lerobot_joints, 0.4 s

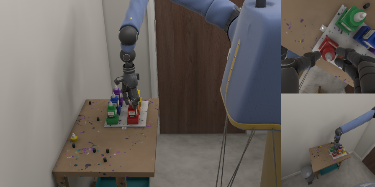R joints 116 32 -126 125 -61 7 -124, 614 -146 124, -1 0 -100, 52 -86 0, 35, tips 0 -30 176, 15 28 178, -15 28 178. Torso joints 723. Base. Camera 412 1325 946, 9 -88 -46, -100 -7 -6
{"j1.pos": 116.5, "j2.pos": 32.1, "j3.pos": -126.0, "j4.pos": 124.9, "j5.pos": -60.7, "j6.pos": 6.8, "j7.pos": -123.5, "grip.pos": 23, "thumb_x.pos": 0.0, "thumb_y.pos": -29.6, "thumb_z.pos": 176.2, "index_x.pos": 15.2, "index_y.pos": 28.1, "index_z.pos": 177.8, "middle_x.pos": -15.2, "middle_y.pos": 27.9, "middle_z.pos": 178.0, "t1.pos": 723.0, "forward.pos": 0.0, "left.pos": 0.0, "turn_left.pos": 0.0}

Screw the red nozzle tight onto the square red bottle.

{"j1.pos": 116.5, "j2.pos": 32.1, "j3.pos": -126.0, "j4.pos": 124.8, "j5.pos": -60.7, "j6.pos": 6.9, "j7.pos": -123.9, "grip.pos": 20, "thumb_x.pos": 0.0, "thumb_y.pos": -26.6, "thumb_z.pos": 176.2, "index_x.pos": 15.2, "index_y.pos": 24.6, "index_z.pos": 177.8, "middle_x.pos": -15.2, "middle_y.pos": 23.9, "middle_z.pos": 178.0, "t1.pos": 723.0, "forward.pos": 0.0, "left.pos": 0.0, "turn_left.pos": 0.0}
